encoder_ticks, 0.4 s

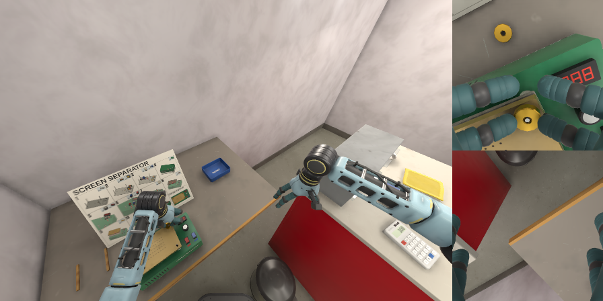R joints 47 61 -56 116 70 -94 -42, 418 -258 255, 0 0 -100, 0 100 0, 112, tips 19 -66 131, 19 66 131, -19 66 131, -19 -66 131. L joints -5 4 -1 106 3 -96 103, 403 247 97, 9 2 -100, 19 -98 0, 12, tips 18 15 107, 19 -14 107, -19 -16 108, -19 16 108. Torso joints 920. Base. Head 0 43. Camera 136 -1 776, 73 0 -68, 0 -100 0
2580,2743,1414,3366,2847,981,1568,112,19,-66,131,19,66,131,-19,66,131,-19,-66,131,1996,2090,2036,3256,2077,956,3215,12,18,15,107,19,-14,107,-19,-16,108,-19,16,108,920,0,0,2048,2048,2538

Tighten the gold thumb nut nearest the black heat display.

2579,2743,1413,3365,2846,982,1567,112,19,-66,131,19,66,131,-19,66,131,-19,-66,131,2014,2255,1923,3250,2278,981,2750,12,18,15,107,19,-14,107,-19,-14,106,-19,14,107,921,0,0,2048,2048,2538
